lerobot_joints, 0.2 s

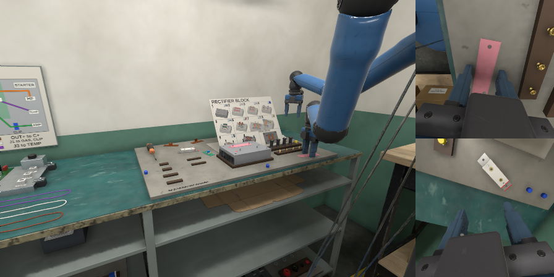R joints 0 46 61 0 -106 -120, 681 -215 169, 0 0 -100, 87 50 0, 60. L joints -42 15 86 0 -101 123, 417 -82 27, 0 0 -100, 99 -16 0, 41. Torso joints 781. Base. Camera -265 752 386, 88 -37 -28, -39 -92 -1
{"right_j1.pos": -0.1, "right_j2.pos": 45.6, "right_j3.pos": 60.7, "right_j4.pos": -0.2, "right_j5.pos": -106.2, "right_j6.pos": -120.0, "right_grip.pos": 64, "left_j1.pos": -41.5, "left_j2.pos": 15.3, "left_j3.pos": 85.8, "left_j4.pos": -0.1, "left_j5.pos": -101.2, "left_j6.pos": 122.6, "left_grip.pos": 43, "t1.pos": 781.3, "forward.pos": 0.0, "left.pos": 0.0, "turn_left.pos": 0.0}

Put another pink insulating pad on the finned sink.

{"right_j1.pos": -0.1, "right_j2.pos": 45.7, "right_j3.pos": 60.6, "right_j4.pos": -0.2, "right_j5.pos": -106.2, "right_j6.pos": -120.0, "right_grip.pos": 64, "left_j1.pos": -41.5, "left_j2.pos": 15.1, "left_j3.pos": 85.8, "left_j4.pos": -0.1, "left_j5.pos": -100.9, "left_j6.pos": 122.5, "left_grip.pos": 17, "t1.pos": 781.1, "forward.pos": 0.0, "left.pos": 0.0, "turn_left.pos": 0.0}
